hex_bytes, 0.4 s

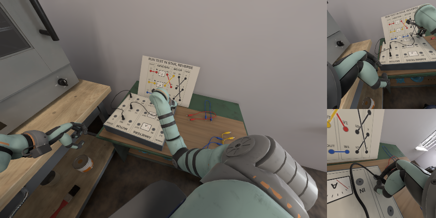R 86 511 456, -8 97 23, 94 0 33, 2, tips 15 28 90, 15 47 92, 6 38 52. L -244 388 179, 47 88 8, 17 0 -98, 11, tips 14 -22 90, 14 -57 92, 6 -36 62. Base. Head -36 41. Camera 612, 7 75 66, 100 -9 0

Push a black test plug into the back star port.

7A77467C89417FC2E1FFF8018127F380D7F27F3800800800800800800800800800DC0800800800800800800800800800800800800800800
